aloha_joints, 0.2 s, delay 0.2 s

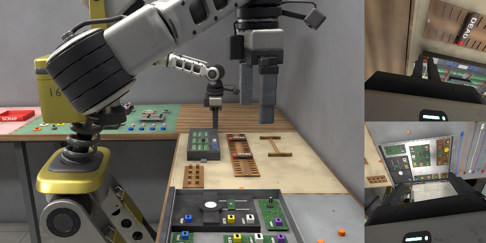R joints 141 81 -111 108 -72 115 -150, 330 -399 315, 0 0 -100, 0 -100 0, 110. L joints 80 76 -96 105 84 -76 23, 391 386 51, 0 0 -100, -12 -99 0, 13. Torso joints 374. Base. Camera 177 -937 449, 6 96 -27, 100 -7 -3
[1.404, 1.325, -1.671, 1.829, 1.461, -1.334, 0.395, 0.12, 2.468, 1.407, -1.943, 1.893, -1.260, 2.010, -2.613, 1.00, 0.374, 0.000, 0.000, 0.000]

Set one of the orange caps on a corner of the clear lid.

[1.404, 1.325, -1.671, 1.829, 1.461, -1.334, 0.395, 0.25, 2.468, 1.407, -1.943, 1.893, -1.260, 2.010, -2.612, 1.00, 0.374, 0.000, 0.000, 0.000]
